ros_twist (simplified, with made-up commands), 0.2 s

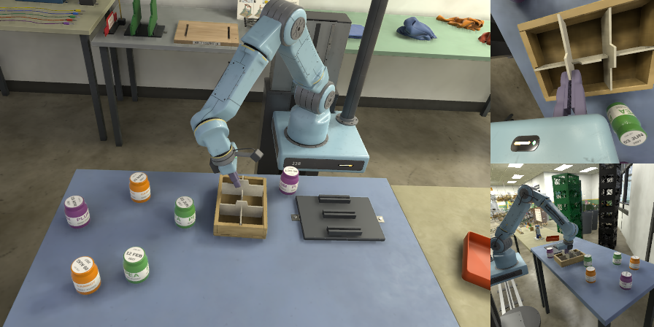R 437 -272 82, 3 41 -91, 100 -5 1, 2. Camera 1249 -327 803, -78 7 -63, 3 100 7

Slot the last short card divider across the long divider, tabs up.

twist: {linear: {x: 0.002, y: -0.003, z: -0.025}, angular: {x: 0.02, y: 0.00, z: -0.01}}
gripper: {position: 0.000}
